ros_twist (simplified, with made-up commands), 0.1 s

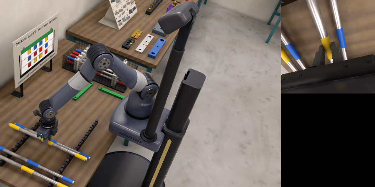R 383 390 875, -1 0 -100, 2 -100 0, 19. Base. Camera -186 1260 2137, 16 -75 -64, -91 -36 21

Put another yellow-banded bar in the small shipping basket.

twist: {linear: {x: -0.005, y: -0.007, z: 0.074}, angular: {x: 0.00, y: 0.00, z: 0.00}}
gripper: {position: 0.000}
cmd_vel: {linear: {x: 0.000, y: 0.000}, angular: {z: 0.00}}
